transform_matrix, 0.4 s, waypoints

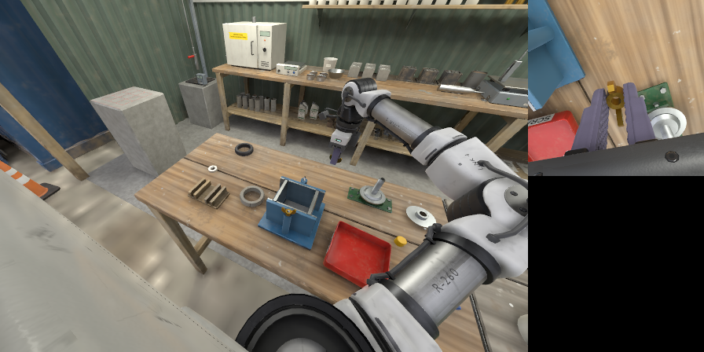R 791 45 174, 1 0 -100, 99 -13 1, 16. Base. Camera 243 38 561, 64 34 -69, 47 -88 0
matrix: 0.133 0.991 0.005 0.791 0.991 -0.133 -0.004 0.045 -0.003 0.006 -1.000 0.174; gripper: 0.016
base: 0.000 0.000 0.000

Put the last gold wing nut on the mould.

matrix: 0.124 0.992 -0.010 0.713 0.992 -0.124 0.008 0.092 0.006 -0.011 -1.000 0.169; gripper: 0.000
